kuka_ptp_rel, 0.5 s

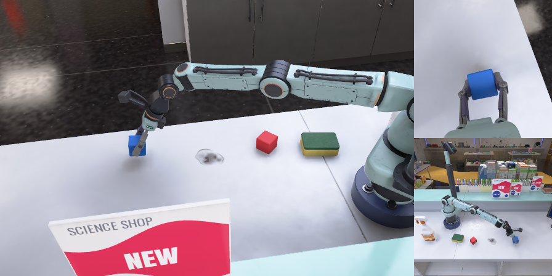R joints -18 85 -13 23 -33 36 4, 595 250 56, 37 37 -85, 70 -71 0, 43. Camera -35 697 721, 49 -57 -66, -79 -61 -5

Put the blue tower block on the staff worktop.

PTP_REL {A1 0.46, A2 1.94, A3 2.70, A4 -2.72, A5 2.23, A6 1.95, A7 -2.37}
GRIP(33.1)
